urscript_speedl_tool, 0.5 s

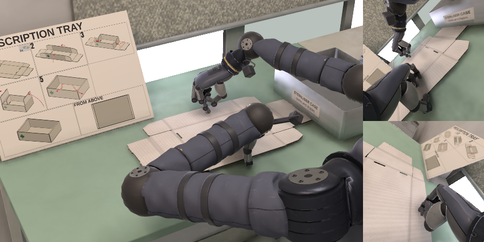R 54 868 1410, -9 100 -1, -99 -9 -6, 0, tips 21 44 80, 19 39 120, 6 43 75, -10 40 66, -22 39 59. L 141 877 1213, -3 99 11, 21 11 -97, 28, tips 16 -17 106, 16 -77 107, 6 -43 74, -10 -40 66, -21 -39 60. Base. Camera 882, -1 54 84, 100 1 0

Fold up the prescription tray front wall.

speedl(in_tool([0.000, 0.000, 0.000, 0.00, 0.00, 0.00]), a=5) # right
rq_move(255) # right
set_thumb([0.000, 0.000, 0.000]) # right
set_index([0.002, -0.005, -0.003]) # right
set_middle([0.000, 0.000, 0.000]) # right
set_ring([0.000, 0.000, 0.000]) # right
set_little([0.000, 0.000, 0.000]) # right
speedl(in_tool([-0.002, -0.019, -0.060, 0.00, 0.00, 0.00]), a=5) # left
rq_move(182) # left
set_thumb([0.000, 0.000, 0.000]) # left
set_index([0.000, 0.000, 0.000]) # left
set_middle([0.000, 0.000, 0.000]) # left
set_ring([0.000, 0.000, 0.000]) # left
set_little([0.000, 0.000, 0.000]) # left
set_base([0.000, 0.000, 0.000])
